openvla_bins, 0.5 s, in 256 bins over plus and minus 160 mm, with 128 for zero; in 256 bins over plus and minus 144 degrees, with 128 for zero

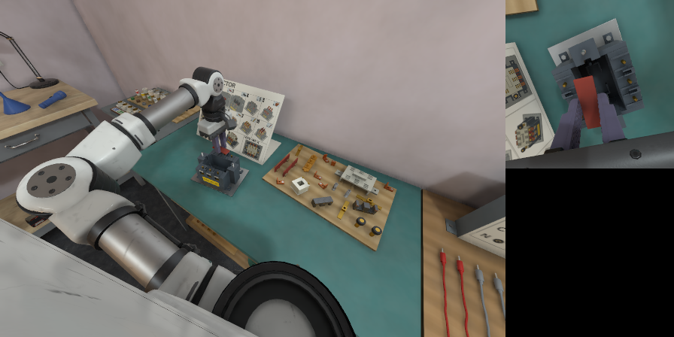R -117 -78 613, 1 68 73, -57 60 -56, 21. Base. Head 20 47. Camera 551, 0 -68 -73

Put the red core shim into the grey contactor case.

113 132 131 128 123 123 30 128 128 128 128 128
